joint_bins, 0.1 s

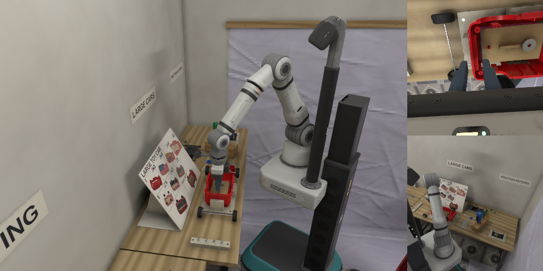R joints -72 25 112 0 43 42, 208 466 128, 0 -1 -100, 50 -87 1, 24. Torso joints 482. Camera -390 1251 867, 58 -68 -45, -76 -64 -2

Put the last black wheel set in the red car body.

124 135 122 128 127 132 55 128
